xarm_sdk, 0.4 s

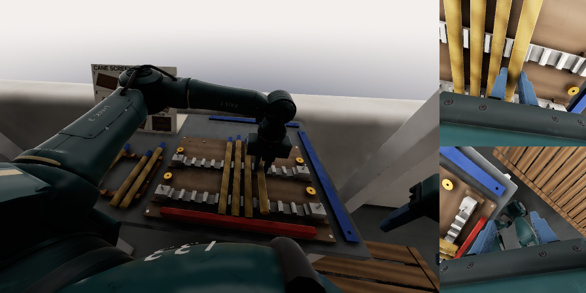R 305 -251 137, 0 1 -100, -41 -91 -1, 61. L 435 22 63, -1 0 -100, 25 -97 -1, 20. Base. Head 22 42. Camera 107 31 425, 69 28 -67, 37 -93 0
right.set_servo_cartesian([304.6, -250.7, 137.5, -179.4, 0.3, -24.5])
right.set_gripper_position(475)
left.set_servo_cartesian([435.2, 21.8, 62.7, -179.7, 0.3, 14.6])
left.set_gripper_position(154)
base.move(0.0, 0.0, 0.0)
head.move(21.9, 42.0)

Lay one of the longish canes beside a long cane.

right.set_servo_cartesian([304.2, -250.7, 137.6, -179.4, 0.3, -24.5])
left.set_servo_cartesian([435.7, 22.3, 59.1, -179.8, 0.2, 14.6])
left.set_gripper_position(0)
base.move(0.0, 0.2, 0.0)
